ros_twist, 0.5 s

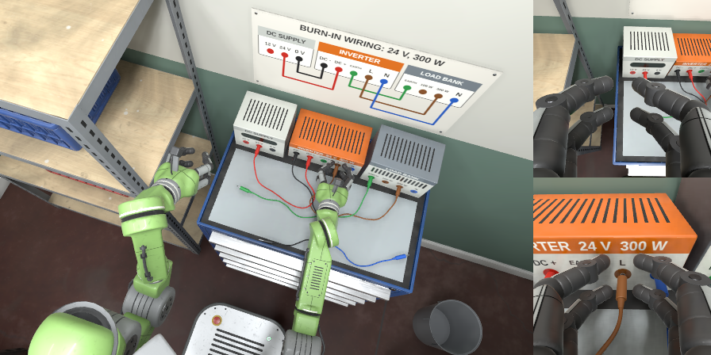R 704 -161 59, 94 2 -35, 3 -100 1, 22, tips 18 -19 147, 18 19 147, -18 19 147, -18 -19 146. L 506 188 314, 77 0 -64, 0 -100 0, 18, tips 18 17 146, 18 -17 146, -18 -17 146, -18 17 146. Base. Camera 210 -77 1141, 34 10 -93, 30 -95 1

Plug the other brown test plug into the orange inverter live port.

right_twist: {linear: {x: -0.029, y: 0.003, z: -0.007}, angular: {x: 0.02, y: 0.16, z: -0.04}}
right_gripper: {position: 0.004}
right_thumb: {thumb_x: 0.000, thumb_y: 0.015, thumb_z: -0.004}
right_index: {index_x: 0.000, index_y: -0.019, index_z: -0.005}
right_middle: {middle_x: 0.000, middle_y: -0.018, middle_z: -0.005}
right_ring: {ring_x: 0.000, ring_y: 0.018, ring_z: -0.005}
left_twist: {linear: {x: 0.000, y: 0.000, z: 0.000}, angular: {x: 0.00, y: 0.00, z: 0.00}}
left_gripper: {position: 0.018}
left_thumb: {thumb_x: 0.000, thumb_y: 0.000, thumb_z: 0.000}
left_index: {index_x: 0.000, index_y: 0.000, index_z: 0.000}
left_middle: {middle_x: 0.000, middle_y: 0.000, middle_z: 0.000}
left_ring: {ring_x: 0.000, ring_y: 0.000, ring_z: 0.000}
cmd_vel: {linear: {x: 0.000, y: 0.000}, angular: {z: 0.000}}
